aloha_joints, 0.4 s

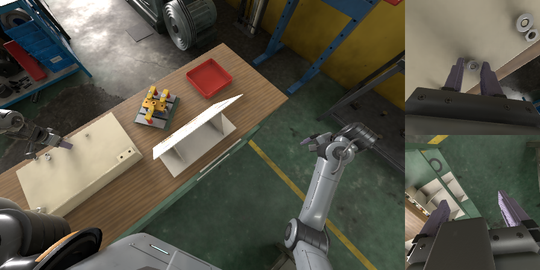R joints 25 12 -1 87 28 -115 17, 542 -360 126, 0 0 -100, -74 -67 0, 94. L joints 77 97 -124 70 -45 16 76, 175 754 31, 0 0 -100, -11 99 0, 33. Torso joints 569. Base. Camera 212 20 776, 34 13 -93, 37 -93 0
[1.348, 1.689, -2.165, 1.225, -0.792, 0.279, 1.323, 0.35, 0.430, 0.214, -0.010, 1.526, 0.488, -2.006, 0.304, 1.00, 0.569, 0.000, 0.000, 0.000]

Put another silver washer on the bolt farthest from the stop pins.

[1.344, 1.682, -2.175, 1.221, -0.778, 0.283, 1.331, 0.00, 0.430, 0.213, -0.009, 1.526, 0.488, -2.006, 0.304, 1.00, 0.569, 0.000, 0.000, 0.000]
